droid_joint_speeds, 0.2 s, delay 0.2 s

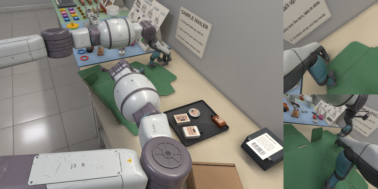R joints 119 38 -91 106 49 -57 63, 808 0 5, 6 12 -99, 95 30 10, 119, tips 21 -44 130, 30 160 130, 5 160 132. L joints 120 4 -77 25 75 -59 3, 1080 45 3, -11 3 -99, -94 31 11, 26, tips 24 -26 133, 25 -90 135, 9 -54 93. Torso joints 274. Base. Camera 285 -591 690, 53 51 -68, 73 -69 6

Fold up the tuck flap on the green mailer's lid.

[0.00, -0.01, 0.00, 0.00, 0.00, -0.01, 0.00, 0.00, 0.000, 0.000, 0.000, 0.000, 0.000, 0.000, 0.000, 0.000, 0.000, -0.02, 0.21, -0.04, 0.39, -0.08, -0.07, 0.30, 0.78, 0.000, 0.000, 0.000, 0.000, 0.000, 0.000, 0.000, 0.000, 0.000, 0.000, 0.000, 0.000, 0.00]
